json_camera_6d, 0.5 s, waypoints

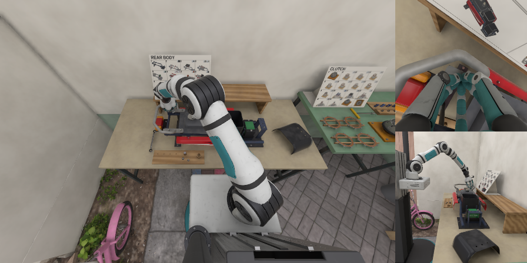R -191 -170 948, 0 19 98, 92 38 -7, 4, tips 0 -9 146, 9 -2 146, 6 9 145, -6 9 144, -11 -4 146. Base. Head 0 57. Camera 906, 0 -54 -84
{"arm": {"position": [-0.191, -0.170, 0.948], "rotation": [0.389, -0.905, 0.172, 0.921, 0.382, -0.072], "gripper": 0.004, "thumb": [0.000, -0.009, 0.146], "index": [0.009, -0.002, 0.146], "middle": [0.006, 0.009, 0.145], "ring": [-0.006, 0.009, 0.144], "little": [-0.011, -0.004, 0.146]}, "base": [0.000, 0.000, 0.000], "head": [0.001, 0.996]}

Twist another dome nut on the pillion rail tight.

{"arm": {"position": [-0.190, -0.169, 0.953], "rotation": [0.387, -0.906, 0.173, 0.922, 0.380, -0.072], "gripper": 0.006, "thumb": [0.000, -0.010, 0.146], "index": [0.011, -0.002, 0.146], "middle": [0.006, 0.010, 0.146], "ring": [-0.006, 0.010, 0.144], "little": [-0.012, -0.004, 0.146]}, "base": [0.000, 0.000, 0.000], "head": [0.001, 0.996]}
